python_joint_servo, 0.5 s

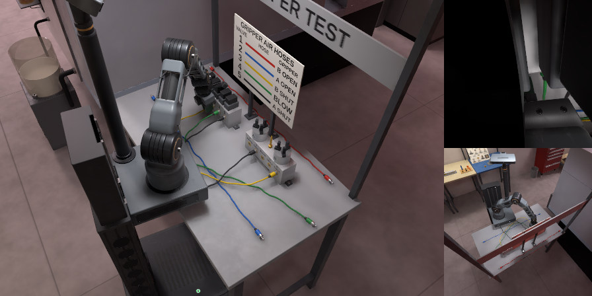R joints -52 43 104 -15 26 56, 370 367 56, 17 4 -98, 15 -99 -1, 15. Torso joints 583. Base. Camera -89 -848 1227, 27 61 -75, 91 -40 0
arm.servo_j([-0.913, 0.743, 1.817, -0.258, 0.457, 0.986])
arm.gripper.move(0.015)
torso.move(0.583)
base.move(0.000, 0.000, 0.000)

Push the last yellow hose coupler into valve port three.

arm.servo_j([-0.921, 0.740, 1.823, -0.274, 0.460, 1.007])
arm.gripper.move(0.032)
